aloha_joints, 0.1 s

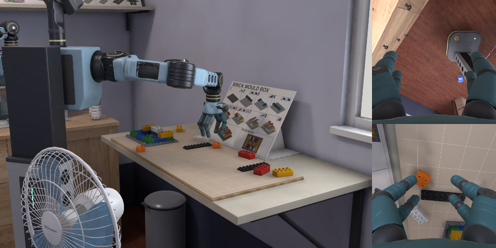R joints 100 106 -109 104 -94 81 33, 324 -539 85, 0 1 -100, -82 57 1, 52, tips 19 -34 131, 19 34 131, -19 34 131, -19 -34 131. L joints 94 104 -64 125 -72 115 -65, 286 419 299, 0 0 -100, 0 -100 0, 112, tips 19 66 131, 19 -66 131, -19 -66 131, -19 66 131. Torso joints 735. Base. Camera -1367 -996 510, 92 31 -22, 32 -95 -1
[1.648, 1.819, -1.117, 2.184, -1.262, 2.007, -1.141, 1.00, 0.019, 0.066, 0.131, 0.019, -0.066, 0.131, -0.019, -0.066, 0.131, -0.019, 0.066, 0.131, 1.743, 1.846, -1.909, 1.808, -1.643, 1.415, 0.583, 0.47, 0.019, -0.034, 0.131, 0.019, 0.034, 0.131, -0.019, 0.034, 0.131, -0.019, -0.034, 0.131, 0.735, 0.000, 0.000, 0.000]

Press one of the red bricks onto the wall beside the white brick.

[1.648, 1.819, -1.117, 2.184, -1.263, 2.007, -1.141, 1.00, 0.019, 0.066, 0.131, 0.019, -0.066, 0.131, -0.019, -0.066, 0.131, -0.019, 0.066, 0.131, 1.720, 1.897, -1.874, 1.601, -1.618, 1.410, 0.305, 0.47, 0.019, -0.035, 0.131, 0.019, 0.034, 0.131, -0.019, 0.034, 0.131, -0.019, -0.034, 0.131, 0.735, 0.000, 0.000, 0.000]
